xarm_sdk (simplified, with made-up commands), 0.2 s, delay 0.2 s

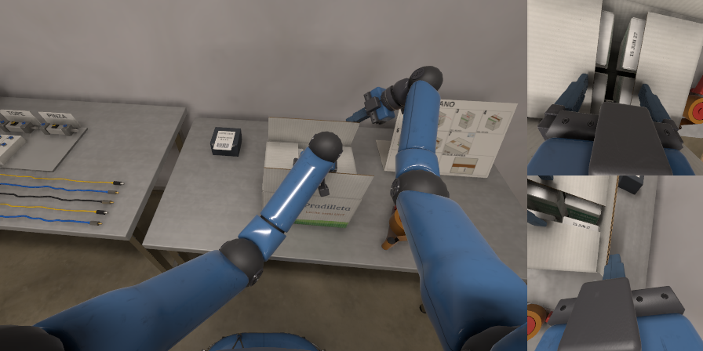R 747 -287 297, 27 56 -78, 88 19 44, 0. L 609 -153 205, 43 -4 -90, -9 -100 0, 94. Base. Head 0 52. Camera 106 1 816, 62 0 -78, 0 -100 0
right.set_servo_cartesian([747.5, -287.1, 296.8, 150.4, -26.0, 116.3])
right.set_gripper_position(0)
left.set_servo_cartesian([608.9, -152.5, 205.1, 180.0, -25.4, -5.4])
left.set_gripper_position(848)
base.move(0.0, 0.0, 0.0)
head.move(0.0, 51.6)

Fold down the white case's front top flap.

right.set_servo_cartesian([690.8, -276.3, 273.3, 148.3, -28.1, 117.6])
left.set_servo_cartesian([609.3, -152.3, 203.1, 180.1, -25.4, -5.4])
